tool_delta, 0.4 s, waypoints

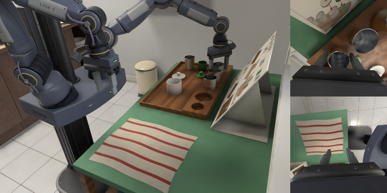R -164 352 661, -1 100 0, -87 0 50, 49. L 329 514 1077, 0 100 0, -96 0 -27, 72. Base. Camera 571, -5 51 86, 99 10 0

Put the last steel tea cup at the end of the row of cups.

R500500500 L497502457500500500508 B500500500
